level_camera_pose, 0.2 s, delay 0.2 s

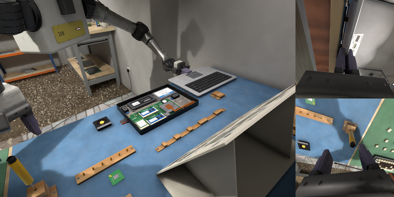R -281 219 216, 1 100 1, -48 1 -88, 65. L 219 394 877, 55 0 -83, 0 -100 0, 5. Base. Camera 406, -4 54 84, 100 7 0
R430555304501600501452501412065 L555598469555500417500400500005 B500500500

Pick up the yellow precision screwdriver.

R428555297500600500456500410065 L555598469555500417500400500000
